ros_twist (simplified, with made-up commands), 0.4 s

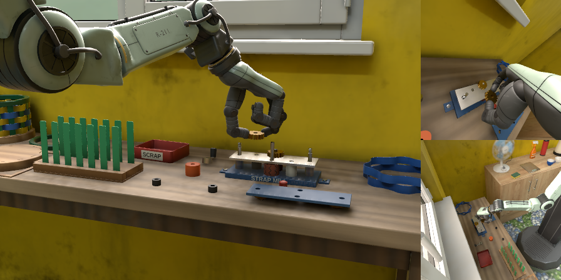R 568 -349 89, 1 -2 -100, 36 -93 2, 13, tips 22 33 128, 25 78 131, 8 53 77, -13 50 69. Camera -351 -340 304, 97 9 -23, 9 -100 0

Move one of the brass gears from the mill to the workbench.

twist: {linear: {x: -0.061, y: 0.186, z: -0.089}, angular: {x: 0.00, y: 0.01, z: 0.55}}
gripper: {position: 0.000}
thumb: {thumb_x: 0.000, thumb_y: 0.000, thumb_z: 0.000}
index: {index_x: 0.000, index_y: 0.000, index_z: 0.000}
middle: {middle_x: 0.000, middle_y: 0.000, middle_z: 0.000}
ring: {ring_x: 0.000, ring_y: 0.002, ring_z: -0.004}
